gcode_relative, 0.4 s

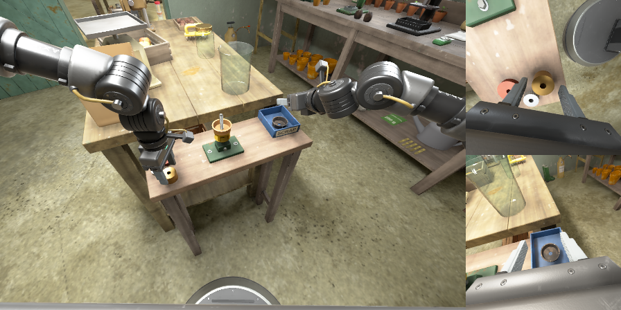R 695 -190 139, 80 29 -52, 34 -94 0, 66. L 461 201 39, 0 0 -100, -99 10 0, 63. Camera 128 1 499, 66 1 -76, 1 -100 0

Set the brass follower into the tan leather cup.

T2 G91 G1 X0.6 Y0.1 Z-6.1 A0.0 B0.0 C0.0 S38.9
